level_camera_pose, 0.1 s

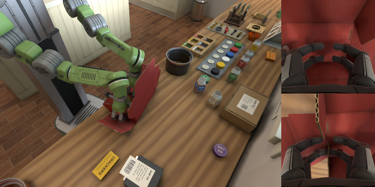R -90 703 434, 0 100 -1, 47 1 88, 23, tips 18 -19 131, 18 19 131, -18 8 130, -18 -7 129. L -27 688 571, 0 100 0, 48 0 88, 20, tips 18 19 131, 18 -17 130, -18 -18 130, -18 18 130. Base. Camera 727, 0 77 64, 100 0 0
R477676358500600499547501588023t500500500i500500500m500500500r500500500 L493672393500600500548500588020t500500500i500500500m500500500r500500500 B500500500

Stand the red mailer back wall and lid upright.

R477677359499600499547501588023i500501500m500490495r500511495 L490661400500600500548500588022i500499500m500499500
